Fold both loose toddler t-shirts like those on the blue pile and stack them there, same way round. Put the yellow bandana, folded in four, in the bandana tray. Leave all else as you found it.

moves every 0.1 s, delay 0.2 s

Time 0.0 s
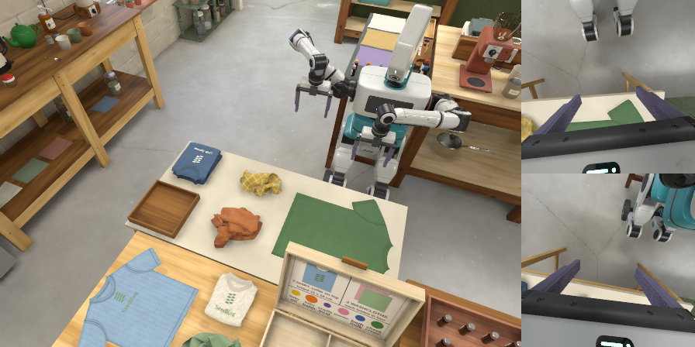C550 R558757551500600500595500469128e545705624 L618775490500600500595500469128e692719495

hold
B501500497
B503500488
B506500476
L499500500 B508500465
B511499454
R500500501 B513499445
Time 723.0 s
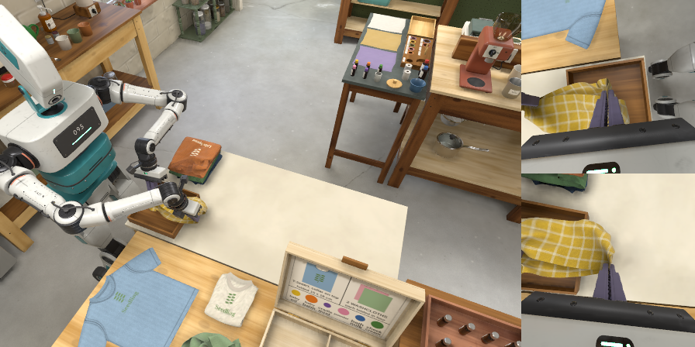C550 R433792426516596523593493463002e352724383 L387793444500594465407512534004e405732541

R498505497502499500500 L498507497503500500500
R497506496503499500500 L497509497504499500500
R497507496503500500500 L497509497505499500500
R497507498503500500500 L497509497505499500500
R497507498503500500500 L497509497505500500500
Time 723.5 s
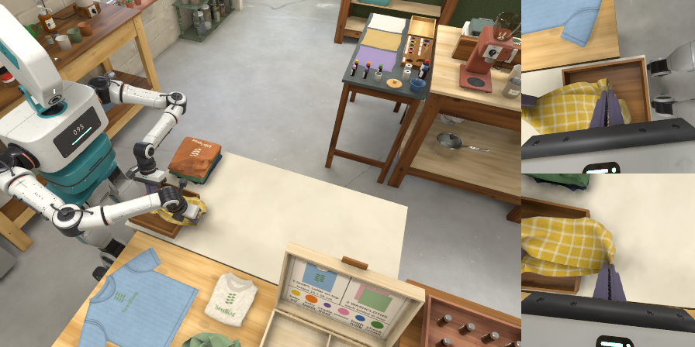C550 R432794424516595526593495463002e351725382 L386796443500595470406510534004e405733537

R496506498503500501500 L498509497505500500500
R496506498502500501500 L498509498504500501500
R497506499502500500500 L498509498504500501500
R497506499502500500500 L498510498504500500500
R496505499 L498510498504499500500
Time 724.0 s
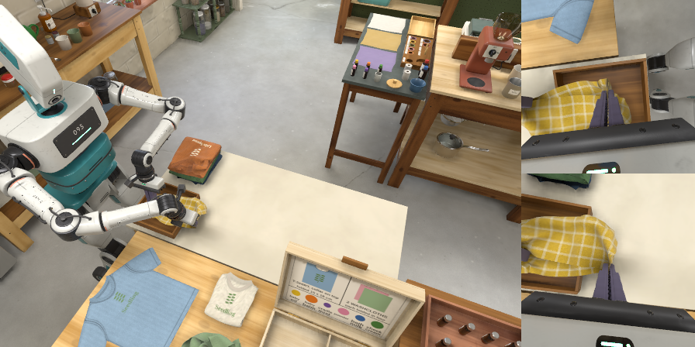C550 R431798423515594531593497463002e349728380 L385801442499598478406507534004e405734529

R496505499501500500500 L498510499504499501500
R496505499502500500500 L498509499504500501500
R497504500 L499508499503500501500
R498503500 L500506499
L500503500501500500500
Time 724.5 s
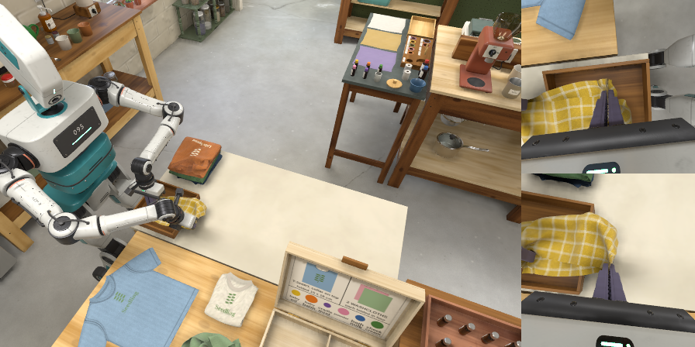C550 R429801423515593534593498463002e347731377 L384806441498599487406503534004e404735523

hold
hold
hold
L494500502500500500540
L487501504501500501540
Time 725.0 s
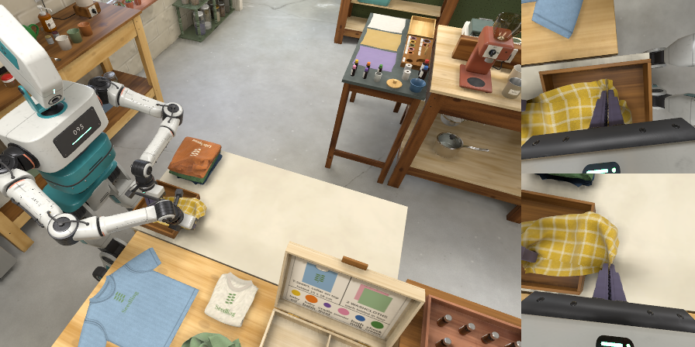C550 R428801423515593534593498463002e347731377 L384807441498599488406502534004e403736522

L485502505502500501540
L486501504502500501540
L491501503501500500540
L497501501500500500533
hold
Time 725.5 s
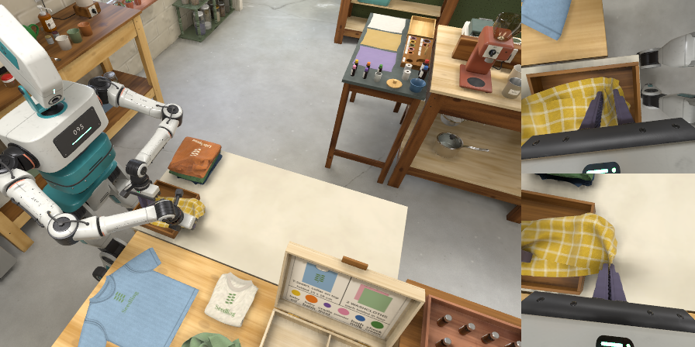C550 R428801423515593534593498463002e347731377 L378808442497599490406500534025e403736521

hold
hold
hold
hold
hold
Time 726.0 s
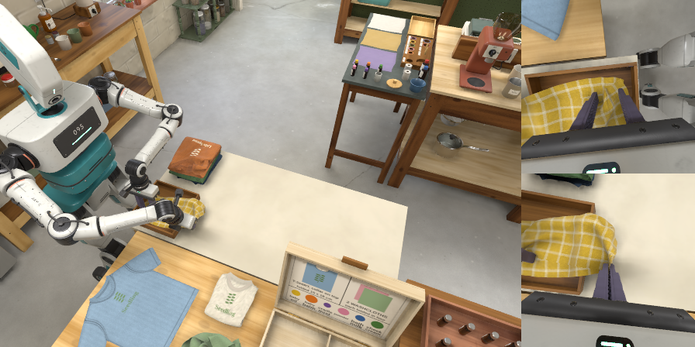C550 R428801423515593534593498463002e347731377 L378808443497599490406500534057e403737521

hold
L500498500
L500495500
L500491500
L500489500
L501489500
L500489500
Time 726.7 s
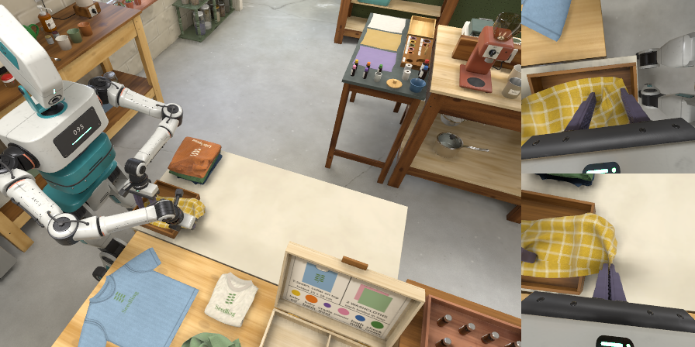C550 R428801423515593534593498463002e347731377 L378806443497599490406500534058e403736521

L500491500
L500494500
L500497500
hold
hold
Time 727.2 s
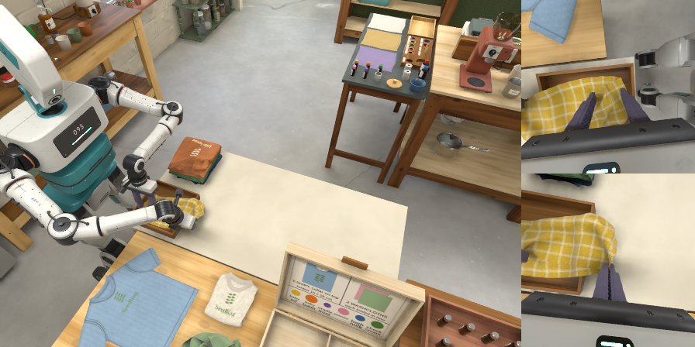C550 R428801423515593534593498463002e347731377 L378801443497599490406500534058e404733521

L500499501501504499540
L501497503501508498540
L502496504501512498540
L502495505501515497536
L502495506502517496500
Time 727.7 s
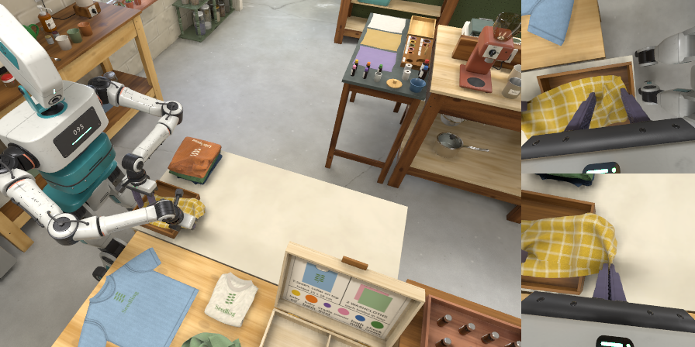C550 R428801423515593534593498463002e347731377 L378800443498600491408501540064e404732520

L502495506502518496500
L502495505502518496500
L503495505502517496500
L502496504502517496500
L502497504502517496500
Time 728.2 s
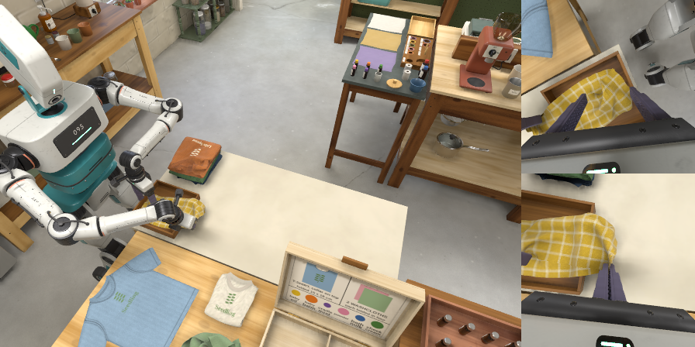C550 R428801423515593534593498463002e347731377 L379797446501600494423505564100e405728520

L503498504502517496500
L503498504501517496500
L502499504501517496500
L502499504502517497500
L502500503502517497500
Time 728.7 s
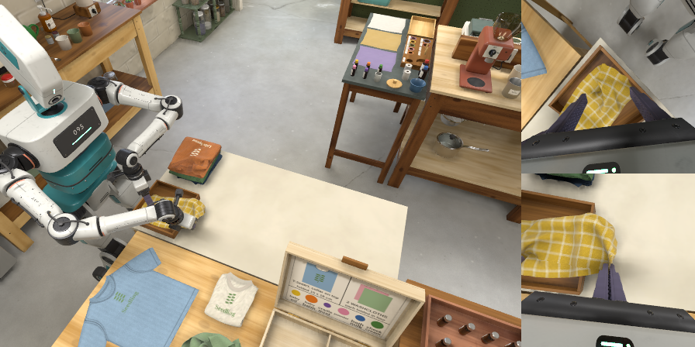C550 R428801423515593534593498463002e347731377 L380796448507600496449507585100e406724520

L503500503502517496500
L503500503502517496500
L504500503502517496500
L504500502502517496500
L504500502502517496500
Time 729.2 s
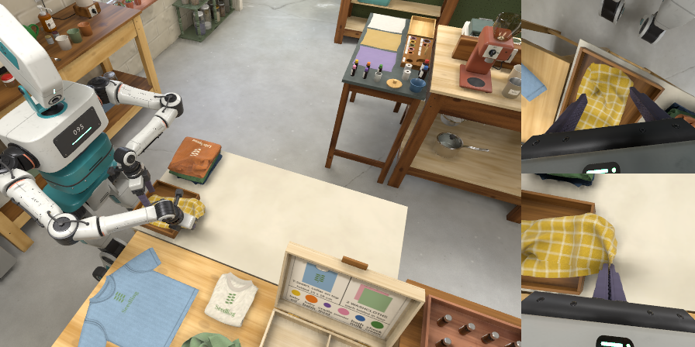C550 R428801423515593534593498463002e347731377 L382795450514599496483507598100e406722520

L504500502501517496500
L504500502501517496500
L504500502502517496500
L504500501502516496500
L503500501501513497500
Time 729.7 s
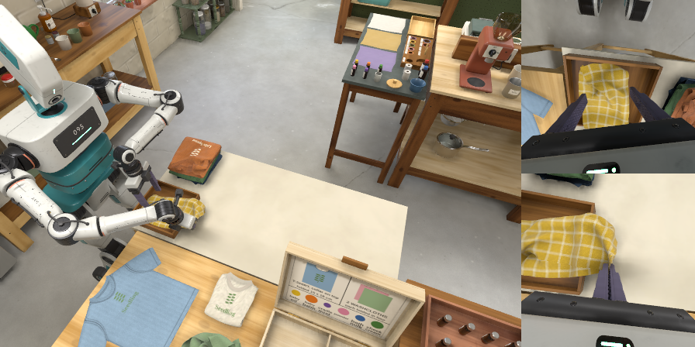C550 R428801423515593534593498463002e347731377 L384795452519598493516504599100e406719522

L503500501501509498500
L502500500501505499500
hold
hold
hold
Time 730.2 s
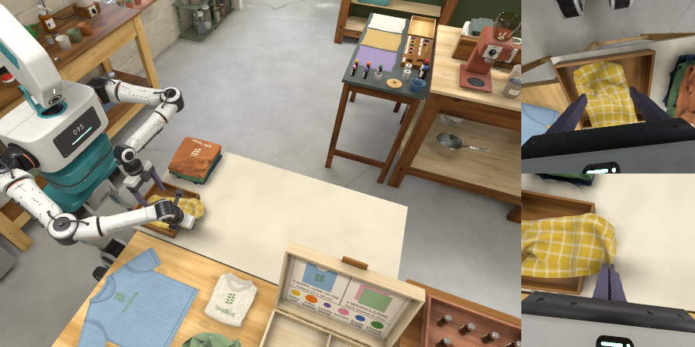C550 R428801423515593534593498463002e347731377 L386795452523597491537500593100e407717523

R500499500 L500497502499497502494
R500498500499500500500 L500494503498494504500
R499495500498500500500 L500490506496491506500
R499493500497500500500 L501487508495489507494
R498491500497500499500 L502486509495488508500
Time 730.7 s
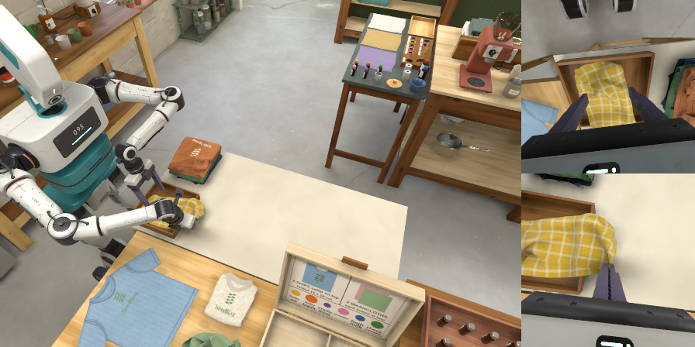C550 R428801423515593533593498463002e347731377 L386794453520597491533502594094e407717524

R497489501497500499500 L502485510496487508494
R497487501497500500500 L502484511496487509500
R497486502497500500500 L503484511495488508494
R496486503497500500500 L504484512495488508500
R496485502496500500500 L503484512496488508494
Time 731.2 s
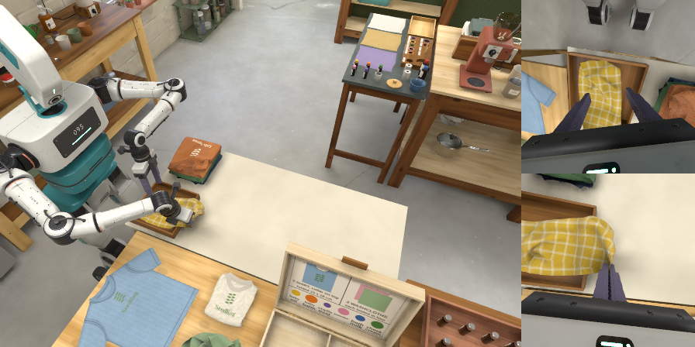C550 R427796423517595528593495463002e347727376 L386786458508599485509514599082e408716538

R496485501496500500500 L503484512496488508500
R496485502496500500500 L504484511495488508494
R494485502495501500500 L505485511495488508500
R493484502494501501500 L506486511496488508496
R492483502494501501500 L507486511496488508500
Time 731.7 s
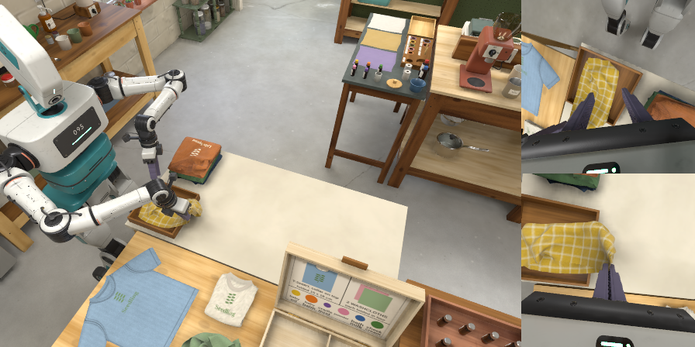C550 R425787424517596520593491463002e347721375 L388776465497597475481524595064e405715554

R492481503495501501500 L508486511496488508500
R491481504495500501500 L509486511496488507500
R490481504495500502500 L510486511496489507500
R490481504495501502500 L510486511496490507500
R490481504495501501500 L510486511496490507500
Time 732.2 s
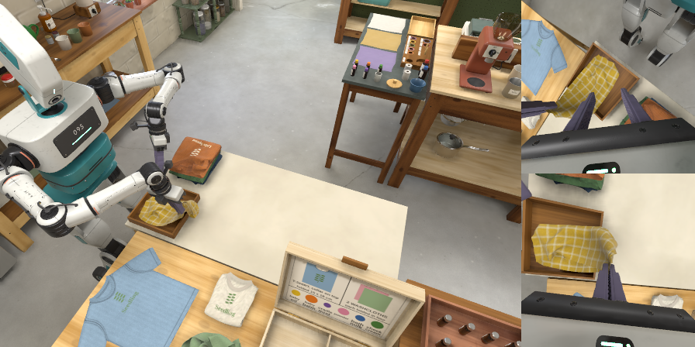C550 R420777426516598510592488463002e348714375 L393768471490593466457527586060e401715567

R490481504495500501500 L510487511496490507500
R490481503495501501500 L510486510496490507500
R490481503495501501500 L511487510496489507500
R490481504494500501500 L511487510496488507500
R490481504494500501500 L511487510496488507500
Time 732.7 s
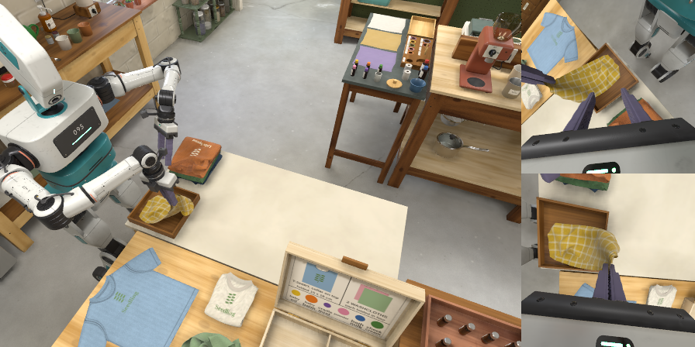C550 R414766427515599500592486463002e349707377 L398761477485589456437526574060e395715578

R490482503494501501500 L510487509495488508500
R491485503494501501500 L509489507495488508500
R492488502494501501500 L509490506496488508500
R491487502495501502500 L510488507496490506500
R490486504496501502500 L511486508497492505500
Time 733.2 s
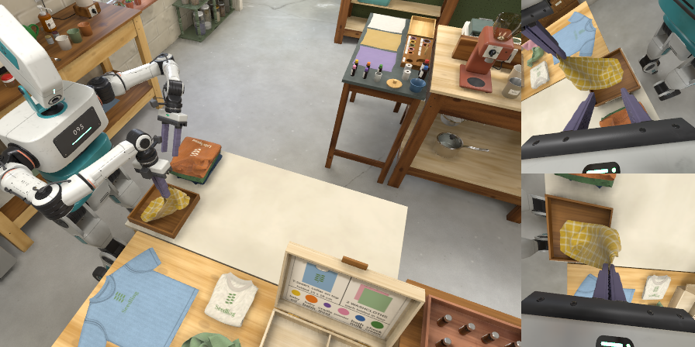C550 R409757429513598488592483464002e350699381 L404754482484582445419521555060e388715587

R489485505496501502500 L512485509497493505500
R489485504496501502500e498485508 L513486508497493504500
R491489502496500501500e497484508 L510489506498494504500
R494493501496500501500e498487507 L507493503498495504500
Re500493505 L504496501
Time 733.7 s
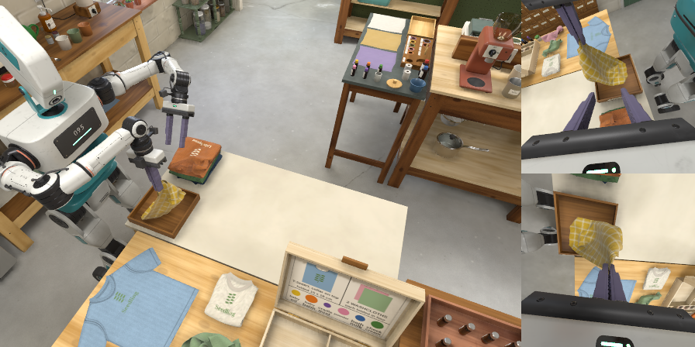C550 R404749431510597480591483463002e351693386 L410747486486577438410516540060e384715591

hold
L500501500500499500500
R500500500
hold
hold
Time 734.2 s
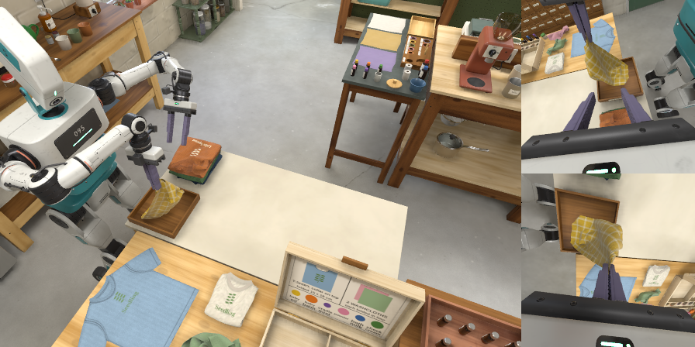C550 R403748431509597477592483464002e350689388 L411745487486576436408514536060e383716591

hold
R498496501 L499499500499501501494
R497492502501498500500e496489500 L498499500
R495487503501496500500e492482500 L498499500498502502500
R494483504501496500500 L497498499496502503500
R493481504501496500500 L497497500495502504494
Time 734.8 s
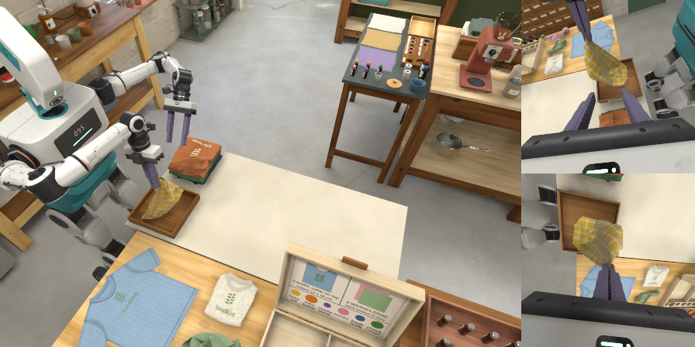C550 R402746432510597478592483465002e349687387 L411745487485575435408513537060e383716592

R493481504501495500500 L498497500495502504500
R493482505502494500500 L498497499496502504494
R493483505502494501500e492487500 L497497499496503503500
R492482505501494501500e490482502 L497498499495503504500
R493482506501493500500e491486500 L498498500494503505500
